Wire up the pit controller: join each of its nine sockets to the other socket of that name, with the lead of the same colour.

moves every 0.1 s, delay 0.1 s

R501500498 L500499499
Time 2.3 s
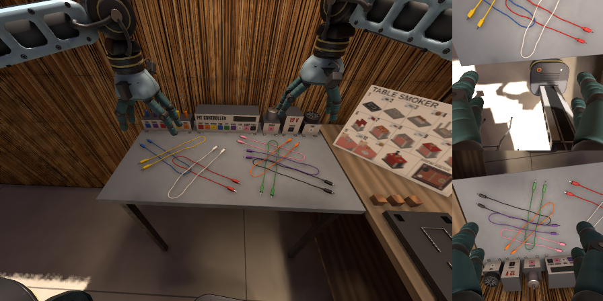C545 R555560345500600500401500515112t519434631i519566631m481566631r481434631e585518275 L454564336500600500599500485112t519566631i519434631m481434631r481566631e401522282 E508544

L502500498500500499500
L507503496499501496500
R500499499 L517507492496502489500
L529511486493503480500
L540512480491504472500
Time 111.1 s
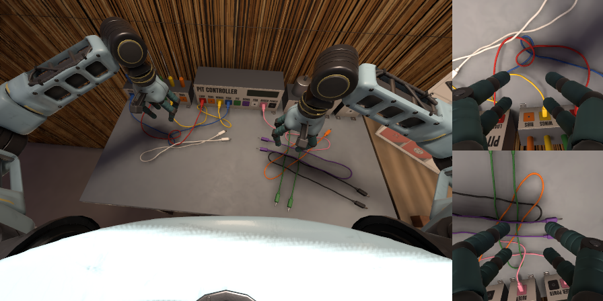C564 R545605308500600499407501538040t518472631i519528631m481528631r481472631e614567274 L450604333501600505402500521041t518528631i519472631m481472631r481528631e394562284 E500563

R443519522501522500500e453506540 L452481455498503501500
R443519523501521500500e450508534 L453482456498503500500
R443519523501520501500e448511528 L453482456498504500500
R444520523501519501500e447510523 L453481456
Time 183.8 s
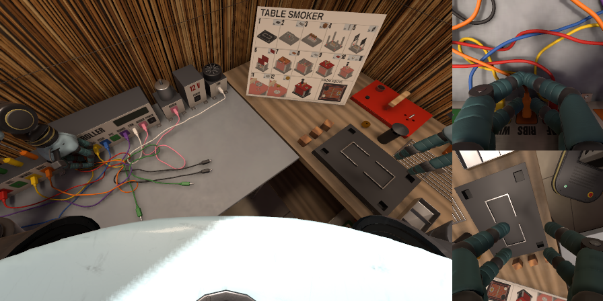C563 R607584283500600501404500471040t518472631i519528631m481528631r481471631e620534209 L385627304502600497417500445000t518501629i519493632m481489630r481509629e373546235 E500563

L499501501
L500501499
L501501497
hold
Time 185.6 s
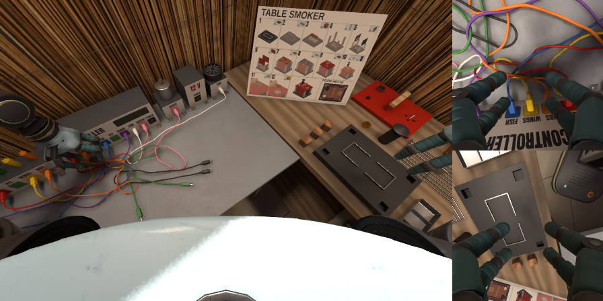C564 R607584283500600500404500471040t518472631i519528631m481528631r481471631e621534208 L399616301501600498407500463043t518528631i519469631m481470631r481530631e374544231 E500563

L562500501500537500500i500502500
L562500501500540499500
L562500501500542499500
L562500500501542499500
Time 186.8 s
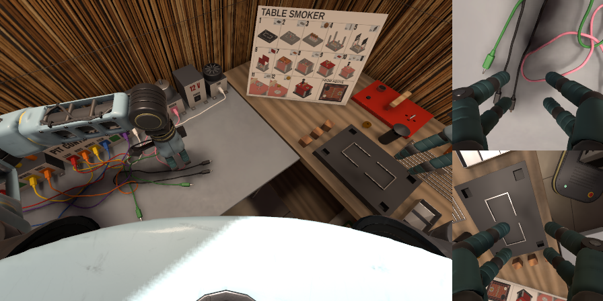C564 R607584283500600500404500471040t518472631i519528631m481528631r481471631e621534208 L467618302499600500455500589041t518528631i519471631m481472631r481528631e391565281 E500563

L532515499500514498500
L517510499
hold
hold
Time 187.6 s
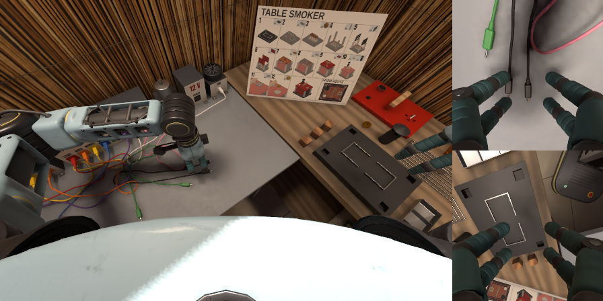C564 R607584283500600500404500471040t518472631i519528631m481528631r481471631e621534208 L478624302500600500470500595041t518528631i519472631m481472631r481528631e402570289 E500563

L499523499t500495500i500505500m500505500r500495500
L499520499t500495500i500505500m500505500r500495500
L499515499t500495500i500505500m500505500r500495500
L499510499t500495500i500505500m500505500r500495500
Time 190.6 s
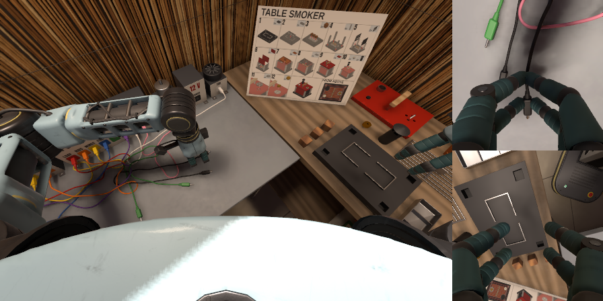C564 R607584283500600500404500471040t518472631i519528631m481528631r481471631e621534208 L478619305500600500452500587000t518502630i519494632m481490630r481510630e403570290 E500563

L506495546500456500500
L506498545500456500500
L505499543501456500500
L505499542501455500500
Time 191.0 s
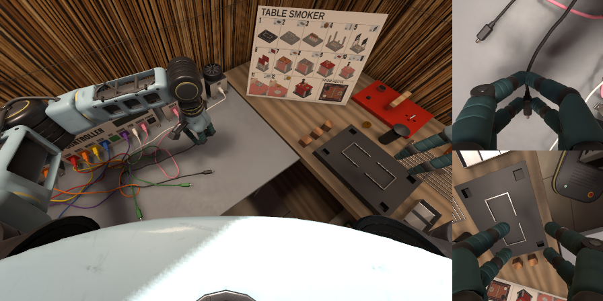C564 R607584283500600500404500471040t518472631i519528631m481528631r481471631e621534207 L481616320500600499413500549000t518502630i519494632m481490630r481510630e409568294 E500563

L505500543502455500500
L505501545502455500500
L505501548502456500500
L503507550501458500500
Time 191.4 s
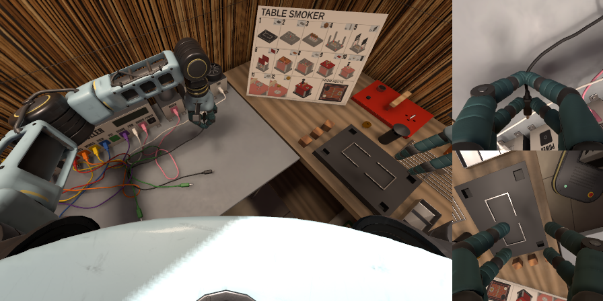C564 R607584283500600500404500471040t518472631i519528631m481528631r481471631e621534207 L483616336500600499400500494000t518502630i519494632m481490630r481510630e418569298 E500563

L499516550501462500500e530497509
L494523543502472500500
L491524531502484500500
L491520517
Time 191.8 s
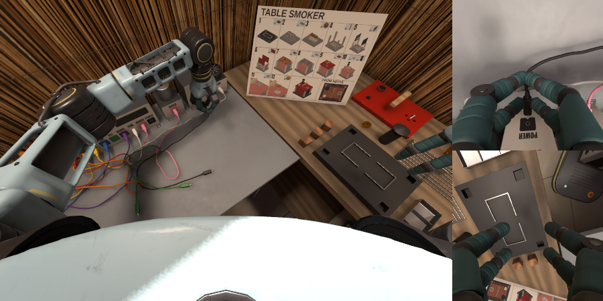C564 R607584283500600500404500471040t518472631i519528631m481528631r481471631e621534207 L484621354500600498414499449000t518502630i519494632m481490630r481510630e429568301 E500563

L494511507
hold
hold
hold
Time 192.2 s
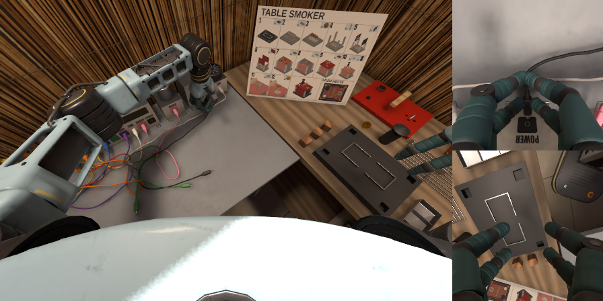C564 R607584283500600500404500471040t518472631i519528631m481528631r481471631e621534207 L482626359500600499417499444000t518502630i519494632m481490630r481510630e431569302 E500563

L497501502501502500500
L495501506502503500500
L494501507
L494500506
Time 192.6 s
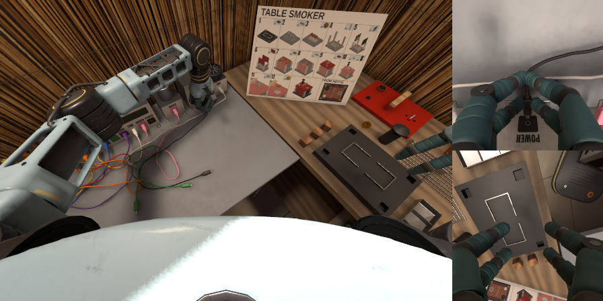C564 R607584283500600500404500471040t518472631i519528631m481528631r481471631e621534207 L481626360500600501416500446000t518502631i519494632m481490630r481510630e431569302 E500563

L495499505
L496499504
hold
hold
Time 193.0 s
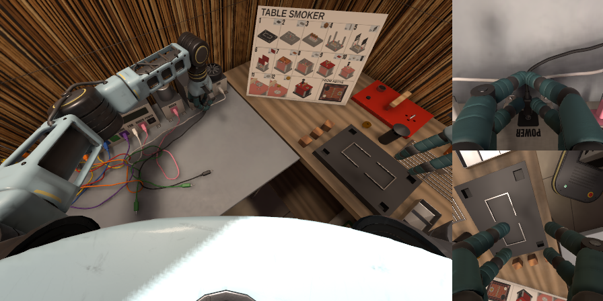C564 R607584283500600500404500471040t518472631i519528631m481528631r481471631e621534207 L479626362500600501415500447000t519502631i519494632m481490630r481510630e431569302 E500563

hold
L497499502
L496499504
L495499506
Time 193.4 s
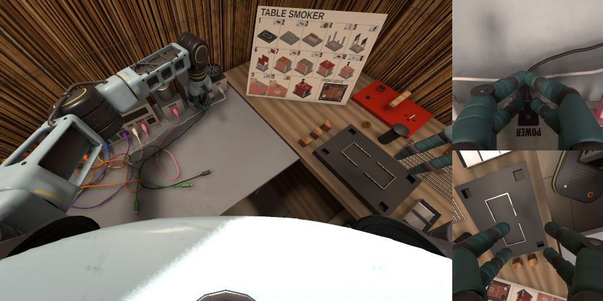C564 R607584283500600500404500471040t518472631i519528631m481528631r481471631e621534208 L479626363500600501415500447000t519502631i519494632m481490630r481510630e431569302 E500563

L494500507
L493500508
L492500510
hold
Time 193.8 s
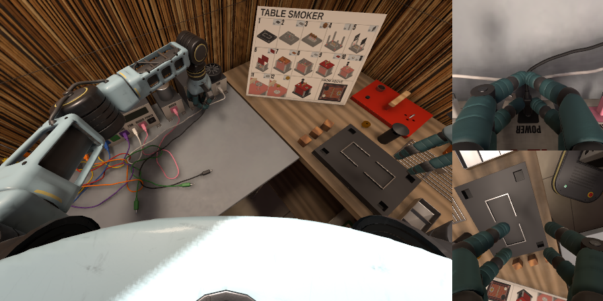C563 R607584283500600500404500471040t518472631i519528631m481528631r481471631e620534209 L478626364500600501415500447000t519502630i519494632m481490630r481510630e432569303 E500563

hold
L497500503501500501500m500547451
L499500500
L500500498
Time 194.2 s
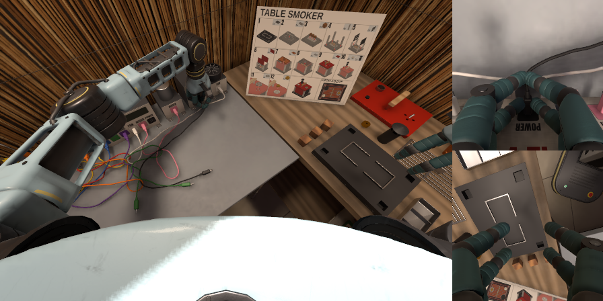C563 R606584283500600501404500471040t518472631i519528631m481528631r481471631e620534209 L478626365500600501415500447000t519502630i519494632m481490630r481511630e433568303 E500563

L501500496
L501500496
hold
hold
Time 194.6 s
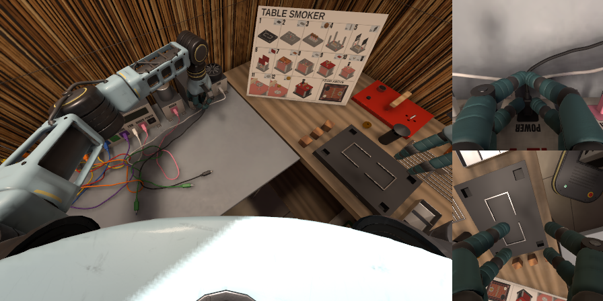C564 R607584283500600500404500471040t518472631i519528631m481528631r481471631e621534207 L479626363499600501415500447000t518502630i519494632m481490630r481510630e432569302 E500563

L501499497
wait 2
Lt500468473i500547451m500545458r500455458
L501498497t500488489i500527478m500526482r500473482
Lt500515500i500493497m500495499r500505499
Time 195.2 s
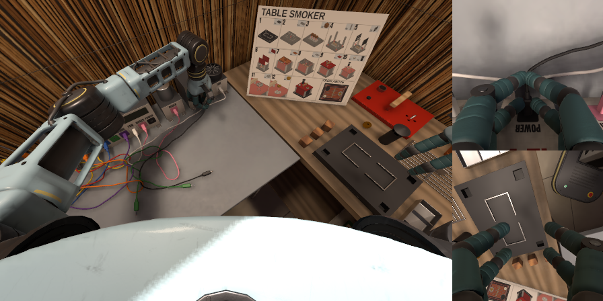C564 R607584282500600500404500471040t518472631i519528631m481528631r481471631e621534207 L479626363499600501415500447000t519502631i519494632m481490630r481510630e432569301 E500563

L501496497t500524501i500478500m500482501r500517501
L502487496t500526502i500474501m500480501r500519501
L501478494500502500500t500516501i500482502m500484501
L501474481499509500500t500504500i500493500m500494500r500506500
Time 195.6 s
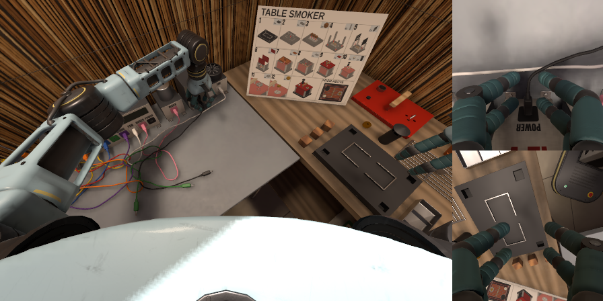C564 R607584282500600500404500471040t518472631i519528631m481528631r481471631e621534207 L479625363499600501415500447029t519524631i519479631m481477631r481523631e432568302 E500563

L501475466499518499500r500501500
L500482452499527500500m500501500
L499491445499534500500e465502488
L499497443499539500500e468503487
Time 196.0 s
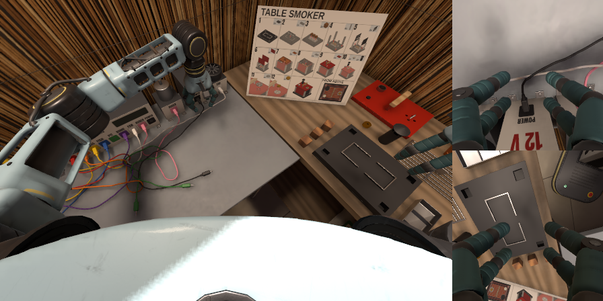C564 R607584283500600500404500471040t518472631i519528631m481528631r481471631e621534207 L480616353500600502407500464041t519529631i519472631m481471631r481529631e423567300 E500563

L499500444499542500500e472501488
L499500446498543500500
L499501448498543500500
L499500448498542501500
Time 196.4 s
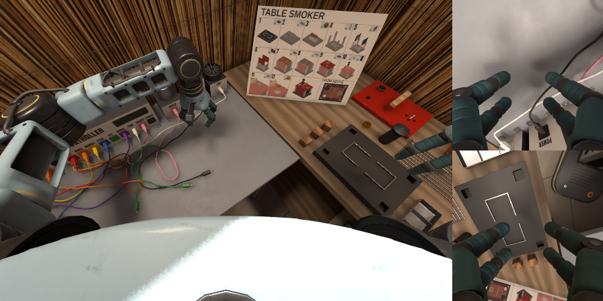C564 R607584283500600500404500471040t518472631i519528631m481528631r481471631e621534207 L480615333500600502401500514040t519528631i519472631m481471631r481528631e412568296 E500563

L499501447498542501500
L499504446498543501500
L499507445499542500500
L499513446499539500500
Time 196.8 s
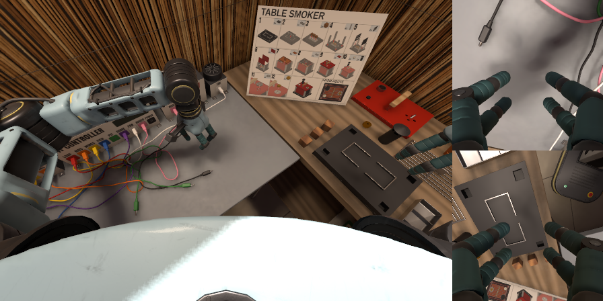C564 R607584283500600500404500471040t518472631i519528631m481528631r481471631e621534208 L479615314500600501422499562040t519528631i519472631m481471631r481528631e406568292 E500563

L499516448499534500500
L499517457498526500500
L499515467498518500500
L500509481499509500500
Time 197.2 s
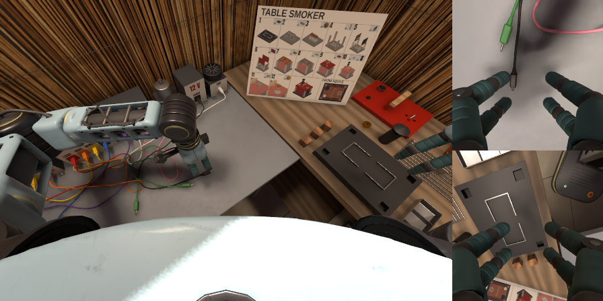C564 R607584283500600500404500471040t518472631i519528631m481528631r481471631e621534208 L479621296500600501456499590040t519528631i519472631m481471631r481528631e403571289 E500563

hold
L499501497
hold
L499500499
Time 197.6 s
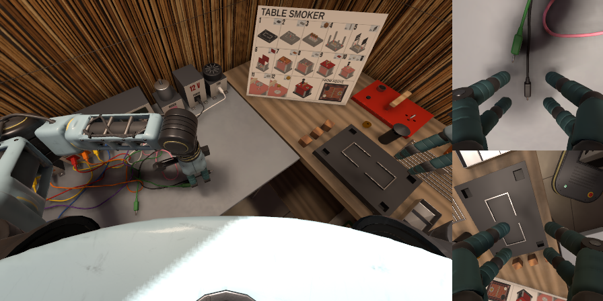C564 R607584283500600500404500471040t518472631i519528631m481528631r481471631e621534208 L479623292500600500463500593040t519528631i519472631m481471631r481528631e403572289 E500563

L499501499t500495500i500505500m500505500r500495500
L499509499
L499518499t500495500i500505500m500505500r500495500
L499522499t500495500i500505500m500505500r500495500
L499520499t500495500i500505500m500505500r500495500
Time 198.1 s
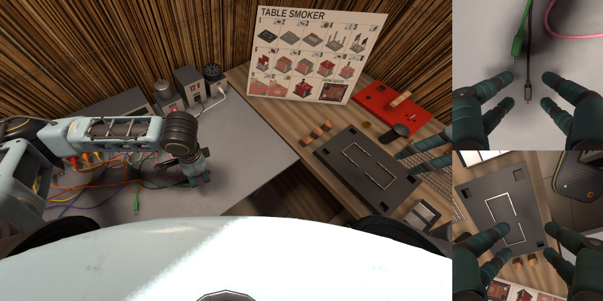C564 R607584283500600500404500471040t518472631i519528631m481528631r481471631e621534208 L479626292500600500463500593031t519524631i519476631m481476631r481524631e403573288 E500563

L499515499t500495500i500505500m500505500r500495500
L499510499t500495500i500505500m500505500r500495500
Lt500495500i500505500m500505500r500495500
L499502499t500495500i500504500m500505500r500495500
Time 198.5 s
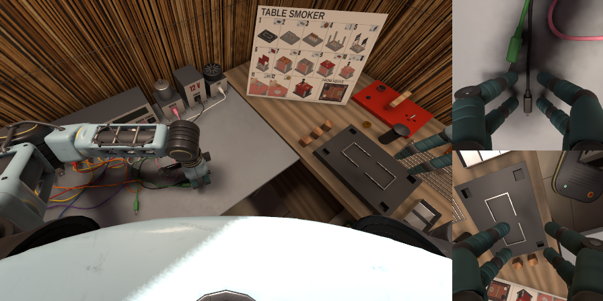C564 R607584283500600500404500471040t518472631i519528631m481528631r481471631e621534208 L479632292500600500463500593019t519517631i519482631m481481631r481518631e403576287 E500563

Lt500495500i500504500m500505500r500495500
Lt500495500i500504500m500505500r500495500
Lt500495500i500504500m500505500r500495500
Lt500495500i500504500m500499500r500499500
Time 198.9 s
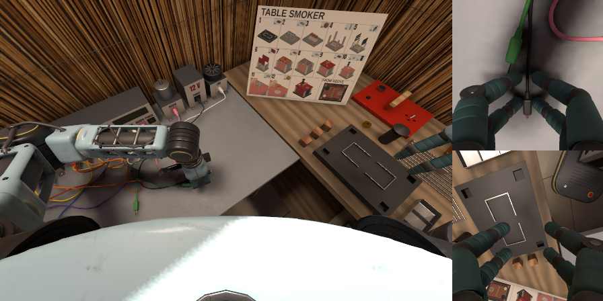C564 R607584283500600500404500471040t518472631i519528631m481528631r481471631e621534208 L479633292500600500463500593008t519511631i519487631m481487631r481513631e403576287 E500563

Lt500495500i500504500m500499500
Lt500496500i500504500r500500499
Lt500495500i500505500
Lt500494500i500505500
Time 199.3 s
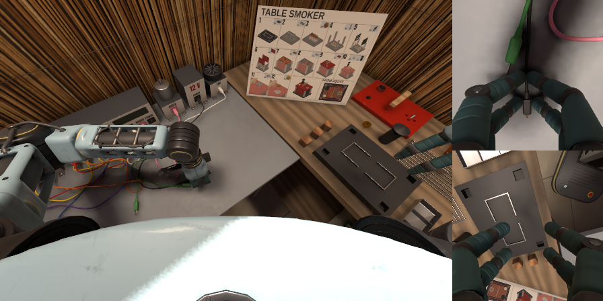C564 R607584283500600500404500471040t518472631i519528631m481528631r481471631e621534208 L479633292500600500463500593000t519506631i519491631m481486632r481513631e403576287 E500563

Li500506500
Li500508499
Li500509498
Lt500487494i500517492m500514495r500488495
